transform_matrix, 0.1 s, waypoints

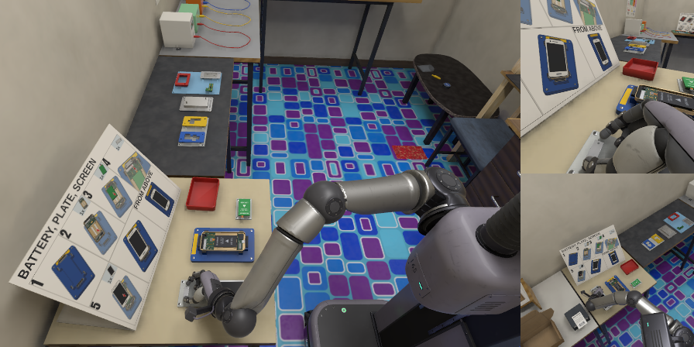R 650 -16 24, 70 0 -71, -1 -100 0, 15, tips 13 20 104, 13 59 105, 5 36 62, -8 33 55. Base. Camera 507 259 802, -4 -65 -76, -100 2 4
matrix: 0.711 -0.010 0.703 0.650 -0.009 -1.000 -0.005 -0.016 0.703 -0.003 -0.711 0.024; gripper: 0.015; thumb: 0.013 0.020 0.104; index: 0.013 0.059 0.105; middle: 0.005 0.036 0.062; ring: -0.008 0.033 0.055
base: 0.000 0.000 0.000

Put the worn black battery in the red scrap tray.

matrix: 0.707 0.003 0.708 0.646 -0.001 -1.000 0.005 -0.022 0.708 -0.004 -0.707 0.036; gripper: 0.016; thumb: 0.013 0.019 0.104; index: 0.013 0.060 0.105; middle: 0.005 0.037 0.063; ring: -0.008 0.034 0.055
